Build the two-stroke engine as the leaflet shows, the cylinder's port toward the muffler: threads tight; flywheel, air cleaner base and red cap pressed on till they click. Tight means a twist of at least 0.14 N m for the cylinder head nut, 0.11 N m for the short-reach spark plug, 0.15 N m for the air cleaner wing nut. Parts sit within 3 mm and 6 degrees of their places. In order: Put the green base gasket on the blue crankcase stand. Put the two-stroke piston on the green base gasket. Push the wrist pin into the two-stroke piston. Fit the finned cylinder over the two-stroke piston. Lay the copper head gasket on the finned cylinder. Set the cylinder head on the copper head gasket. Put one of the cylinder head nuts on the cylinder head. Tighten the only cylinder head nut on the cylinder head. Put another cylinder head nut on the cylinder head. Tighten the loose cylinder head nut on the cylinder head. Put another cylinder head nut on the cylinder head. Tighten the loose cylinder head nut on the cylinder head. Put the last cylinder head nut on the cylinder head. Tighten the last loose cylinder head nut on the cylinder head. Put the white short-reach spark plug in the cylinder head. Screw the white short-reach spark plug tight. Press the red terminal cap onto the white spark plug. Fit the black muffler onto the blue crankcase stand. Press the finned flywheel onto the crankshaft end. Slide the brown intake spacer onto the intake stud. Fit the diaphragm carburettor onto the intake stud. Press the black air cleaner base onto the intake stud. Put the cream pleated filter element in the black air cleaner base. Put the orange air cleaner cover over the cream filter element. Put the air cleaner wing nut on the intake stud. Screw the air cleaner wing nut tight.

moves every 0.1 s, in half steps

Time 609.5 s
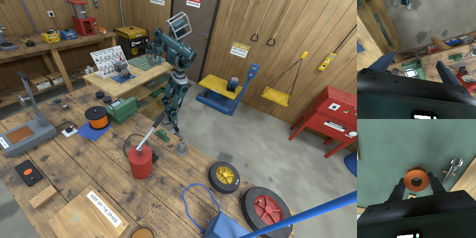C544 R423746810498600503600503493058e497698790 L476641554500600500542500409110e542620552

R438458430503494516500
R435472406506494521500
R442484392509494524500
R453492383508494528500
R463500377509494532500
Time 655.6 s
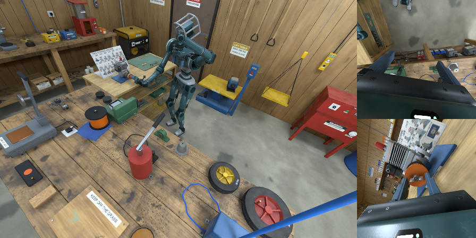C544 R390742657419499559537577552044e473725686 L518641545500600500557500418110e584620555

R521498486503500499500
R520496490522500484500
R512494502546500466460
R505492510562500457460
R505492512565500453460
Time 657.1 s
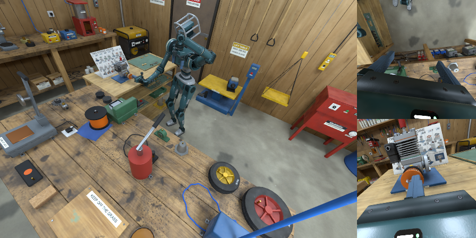C544 R393739660419499559559500581000e473727692 L518641545500600500557500418110e584620555

hold
R503514503
R503528505
R500534500
R492530491
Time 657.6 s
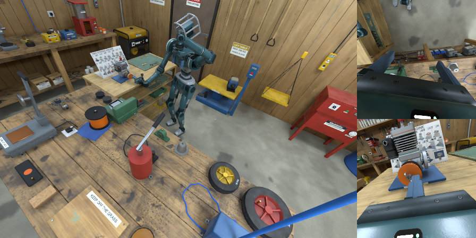C544 R393744660419499559559500581000e474727691 L518641545500600500557500418110e584620555

R487524481
R483514476
R479500473
R479488473
R486476479
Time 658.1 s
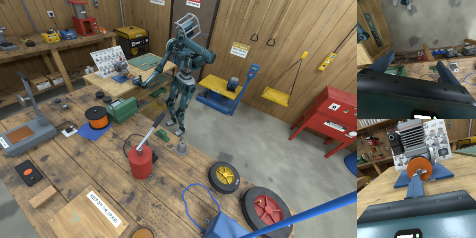C544 R388745654419499559559500581000e471722682 L518641545500600500557500418110e584620555

R493470489
R500464500
R508466509
R515478519
R517488524
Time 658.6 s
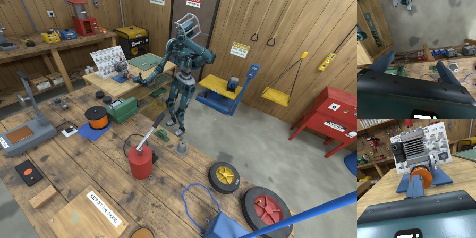C544 R390738656419500558558500581000e471724686 L518641545500600500557500418110e584620554

R518500529502500501500
R519512527
R514524521
R508530513
R499534502
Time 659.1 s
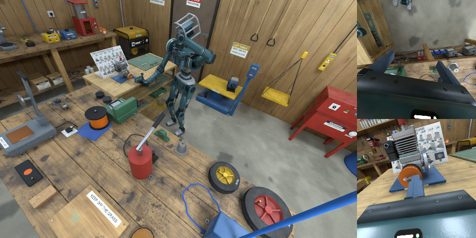C544 R393742661419499558558500581000e474727693 L518641545500600500557500418110e584620555

R492534491
R485524481
R483514476
R482500471
R479488473
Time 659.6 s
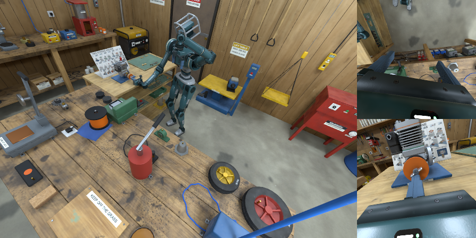C544 R389746656419499558558499581000e471723685 L518641545500600500557500418110e584620555

R484476478
R492470487
R501464498
R505462506
R515478519
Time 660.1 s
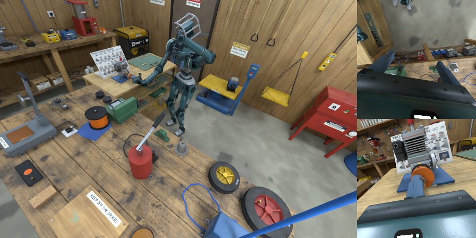C544 R389739655419500558558500581000e470723685 L518641545500600500557500418110e584620555

R517488524
R520498529
R519510527
R514524521
R507532513
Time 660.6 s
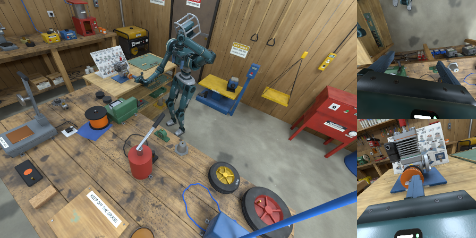C544 R393741661419499558558500581000e473727692 L518641545500600500557500418110e584620554

R501534503
R494534492
R485524481
R482514478
R488506484
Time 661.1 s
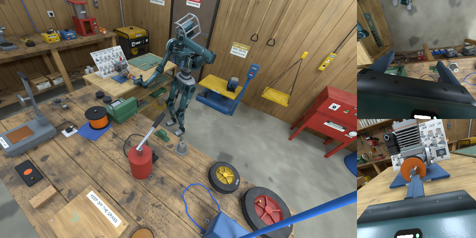C544 R391747658419499559559499581000e472725687 L518641545500600500557500418110e584620555

R494502492
hold
hold
R492494487
R486486479
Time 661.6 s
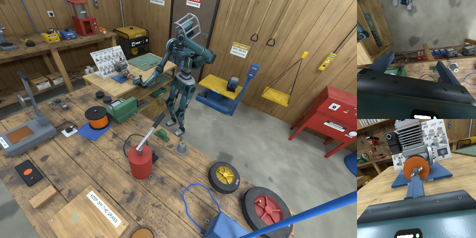C544 R389746656419499558558499581000e471723685 L518641545500600500557500418110e584620555

R486476479
R491470489
R499466497
R506464508
R515478519
